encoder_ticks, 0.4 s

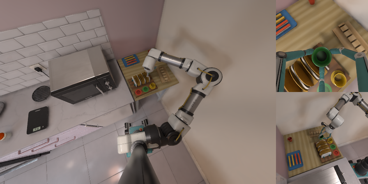R joints 130 43 -118 102 -93 78 21, 616 -214 1049, 42 -19 -88, -77 -59 -24, 48, tips 0 -31 199, 26 15 199, -26 15 199. Torso joints 313. Base. Camera 91 -17 1814, 38 -6 -92, -16 -99 0
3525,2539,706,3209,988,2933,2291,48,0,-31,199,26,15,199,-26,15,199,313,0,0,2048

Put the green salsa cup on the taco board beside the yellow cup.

3558,2531,715,3407,986,2967,2480,33,0,-26,198,20,10,197,-20,12,198,313,0,0,2048
